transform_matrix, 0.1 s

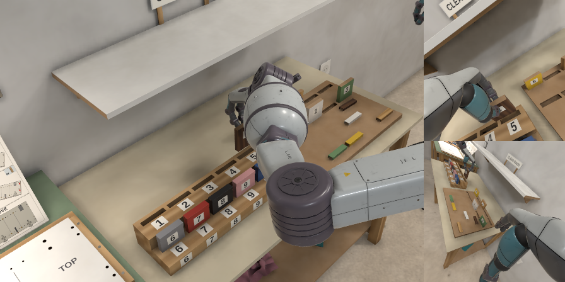R 508 -531 1080, 0 0 -100, 83 55 1, 119, tips 21 -14 152, 30 130 154, 6 130 155. L 786 206 961, 4 -2 -100, -99 12 -4, 10, tips 21 -43 153, 30 -73 155, 6 -74 154. Base. Camera 98 1066 1824, 53 -55 -64, -75 -66 -7
right matrix: -0.550 0.835 0.005 0.508 0.835 0.550 0.004 -0.531 0.001 0.006 -1.000 1.080; gripper: 0.119; thumb: 0.021 -0.014 0.152; index: 0.030 0.130 0.154; middle: 0.006 0.130 0.155
left matrix: -0.116 -0.992 0.041 0.786 -0.993 0.115 -0.017 0.206 0.012 -0.043 -0.999 0.961; gripper: 0.010; thumb: 0.021 -0.043 0.153; index: 0.030 -0.073 0.155; middle: 0.006 -0.074 0.154
base: 0.000 0.000 0.000

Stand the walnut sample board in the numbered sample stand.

right matrix: -0.551 0.835 0.004 0.508 0.835 0.551 0.003 -0.531 0.000 0.005 -1.000 1.081
left matrix: -0.117 -0.992 0.045 0.791 -0.993 0.116 -0.027 0.261 0.021 -0.048 -0.999 0.965; gripper: 0.000; thumb: 0.023 -0.059 0.148; index: 0.029 -0.060 0.151; middle: 0.006 -0.069 0.152
